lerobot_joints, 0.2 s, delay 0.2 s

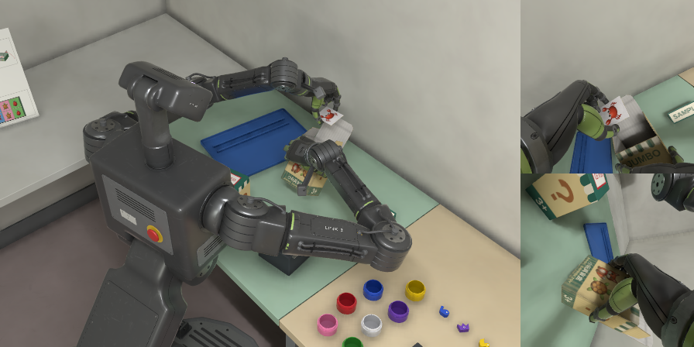R joints 67 56 -72 124 70 -46 -34, 456 -104 135, 55 5 -83, -2 100 5, 96, tips 16 -12 123, 21 105 124, 4 101 126, -13 100 122, -28 105 102. L joints 81 1 -60 86 37 -92 61, 550 -105 260, 13 -14 -98, -97 16 -15, 31, tips 15 -14 124, 15 -77 125, 6 -43 73, -10 -40 64, -22 -39 58. Torso joints 365. Base. Camera -682 -845 1396, 57 45 -69, 61 -79 -2
{"right_j1.pos": 67.2, "right_j2.pos": 56.2, "right_j3.pos": -71.6, "right_j4.pos": 123.8, "right_j5.pos": 69.7, "right_j6.pos": -46.3, "right_j7.pos": -33.9, "right_grip.pos": 100, "right_thumb_x.pos": 16.0, "right_thumb_y.pos": -12.0, "right_thumb_z.pos": 123.0, "right_index_x.pos": 21.4, "right_index_y.pos": 105.3, "right_index_z.pos": 123.9, "right_middle_x.pos": 4.2, "right_middle_y.pos": 101.2, "right_middle_z.pos": 125.6, "right_ring_x.pos": -13.0, "right_ring_y.pos": 100.2, "right_ring_z.pos": 122.0, "right_little_x.pos": -27.9, "right_little_y.pos": 104.7, "right_little_z.pos": 102.0, "left_j1.pos": 80.6, "left_j2.pos": 1.2, "left_j3.pos": -60.5, "left_j4.pos": 86.2, "left_j5.pos": 37.3, "left_j6.pos": -91.6, "left_j7.pos": 60.6, "left_grip.pos": 32, "left_thumb_x.pos": 15.3, "left_thumb_y.pos": -14.3, "left_thumb_z.pos": 124.4, "left_index_x.pos": 14.8, "left_index_y.pos": -77.2, "left_index_z.pos": 125.4, "left_middle_x.pos": 6.1, "left_middle_y.pos": -43.5, "left_middle_z.pos": 72.7, "left_ring_x.pos": -9.6, "left_ring_y.pos": -39.9, "left_ring_z.pos": 64.3, "left_little_x.pos": -21.6, "left_little_y.pos": -39.2, "left_little_z.pos": 57.8, "t1.pos": 364.8, "forward.pos": 0.0, "left.pos": 0.0, "turn_left.pos": 0.0}

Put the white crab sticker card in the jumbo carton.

{"right_j1.pos": 67.2, "right_j2.pos": 56.2, "right_j3.pos": -71.6, "right_j4.pos": 123.8, "right_j5.pos": 69.7, "right_j6.pos": -46.3, "right_j7.pos": -33.9, "right_grip.pos": 89, "right_thumb_x.pos": 15.4, "right_thumb_y.pos": -1.2, "right_thumb_z.pos": 125.8, "right_index_x.pos": 20.7, "right_index_y.pos": 97.7, "right_index_z.pos": 126.6, "right_middle_x.pos": 3.8, "right_middle_y.pos": 94.9, "right_middle_z.pos": 125.7, "right_ring_x.pos": -12.5, "right_ring_y.pos": 97.2, "right_ring_z.pos": 122.9, "right_little_x.pos": -27.8, "right_little_y.pos": 104.8, "right_little_z.pos": 102.3, "left_j1.pos": 76.2, "left_j2.pos": 1.1, "left_j3.pos": -63.2, "left_j4.pos": 88.1, "left_j5.pos": 33.5, "left_j6.pos": -89.6, "left_j7.pos": 63.3, "left_grip.pos": 30, "left_thumb_x.pos": 15.4, "left_thumb_y.pos": -15.8, "left_thumb_z.pos": 124.3, "left_index_x.pos": 15.1, "left_index_y.pos": -76.2, "left_index_z.pos": 125.3, "left_middle_x.pos": 6.1, "left_middle_y.pos": -43.5, "left_middle_z.pos": 72.6, "left_ring_x.pos": -9.7, "left_ring_y.pos": -40.0, "left_ring_z.pos": 64.3, "left_little_x.pos": -21.4, "left_little_y.pos": -39.2, "left_little_z.pos": 57.6, "t1.pos": 364.8, "forward.pos": 0.0, "left.pos": 0.0, "turn_left.pos": 0.0}
